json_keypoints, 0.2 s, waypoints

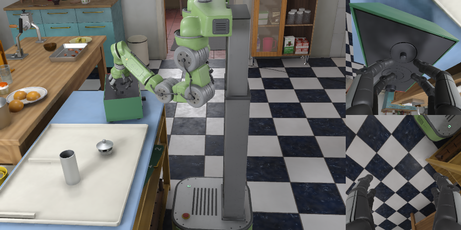R 65 -597 724, 0 0 -100, 69 72 0, 126, tips 18 -74 147, 18 74 147, -18 74 147, -18 -74 147. L 483 -93 956, 20 -37 -91, 88 47 0, 40, tips 18 28 146, 18 -28 146, -18 -26 146, -18 26 146. Base. Camera -20 1629 1756, 12 -86 -49, -99 -10 -5
{"right": {"points": [65.1, -598.0, 843.9, 14.3, -650.1, 723.7, 115.5, -544.7, 724.0], "thumb": [18.4, -73.9, 146.7], "index": [18.4, 73.7, 146.7], "middle": [-18.4, 73.7, 146.7], "ring": [-18.4, -73.7, 146.7]}, "left": {"points": [459.5, -47.9, 1064.5, 509.9, -78.6, 955.7, 456.8, -107.1, 955.9], "thumb": [18.1, 28.4, 146.4], "index": [18.4, -27.9, 146.2], "middle": [-18.4, -25.5, 146.3], "ring": [-18.4, 25.6, 146.4]}, "base": [0.0, 0.0, 0.000]}

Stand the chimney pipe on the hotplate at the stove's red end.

{"right": {"points": [65.0, -597.8, 843.9, 14.2, -650.1, 723.8, 115.4, -544.7, 724.0], "index": [18.4, 73.6, 146.7], "middle": [-18.4, 73.6, 146.7], "ring": [-18.4, -73.6, 146.7]}, "left": {"points": [465.2, -41.6, 1101.4, 529.7, -60.5, 991.9, 451.5, -109.1, 992.8], "thumb": [18.1, 43.5, 146.8], "index": [18.4, -43.8, 146.4], "middle": [-18.4, -43.7, 146.5], "ring": [-18.4, 43.8, 146.5]}}
